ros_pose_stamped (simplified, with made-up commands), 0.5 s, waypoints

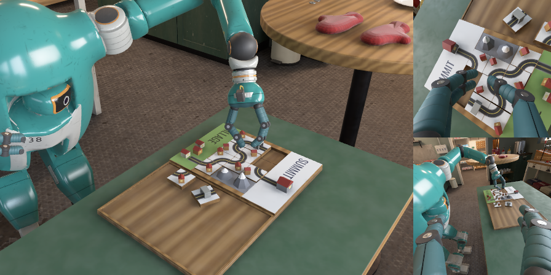R 383 -157 275, -10 94 -34, 99 9 -5, 126, tips 0 -75 146, 12 74 147, -12 74 147. L 502 367 78, 41 -24 -88, -79 -58 -21, 18, tips 0 18 145, 12 -15 146, -12 -18 147. Base. Camera 1112 -282 679, -64 53 -55, 64 77 1
right_pose: {position: {x: 0.3834, y: -0.1574, z: 0.2747}, orientation: {x: -0.561, y: -0.594, z: -0.374, w: 0.439}}
right_gripper: {position: 0.1261}
right_thumb: {thumb_x: 0.0000, thumb_y: -0.0749, thumb_z: 0.1456}
right_index: {index_x: 0.0115, index_y: 0.0736, index_z: 0.1467}
right_middle: {middle_x: -0.0115, middle_y: 0.0736, middle_z: 0.1467}
left_pose: {position: {x: 0.5018, y: 0.3670, z: 0.0780}, orientation: {x: 0.854, y: -0.458, z: 0.248, w: 0.009}}
left_gripper: {position: 0.0178}
left_thumb: {thumb_x: 0.0000, thumb_y: 0.0181, thumb_z: 0.1453}
left_index: {index_x: 0.0115, index_y: -0.0152, index_z: 0.1456}
left_middle: {middle_x: -0.0115, middle_y: -0.0184, middle_z: 0.1466}
base: {forward: 0.0000, left: 0.0000, turn_left: 0.000}

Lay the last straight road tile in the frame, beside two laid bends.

right_pose: {position: {x: 0.3836, y: -0.1576, z: 0.2746}, orientation: {x: -0.561, y: -0.594, z: -0.374, w: 0.439}}
left_pose: {position: {x: 0.5316, y: 0.2278, z: 0.0850}, orientation: {x: 0.909, y: -0.337, z: 0.246, w: -0.017}}
left_gripper: {position: 0.0205}
left_thumb: {thumb_x: 0.0000, thumb_y: 0.0195, thumb_z: 0.1453}
left_index: {index_x: 0.0115, index_y: -0.0176, index_z: 0.1464}
left_middle: {middle_x: -0.0115, middle_y: -0.0187, middle_z: 0.1466}
base: {forward: -0.0001, left: 0.0001, turn_left: 0.000}
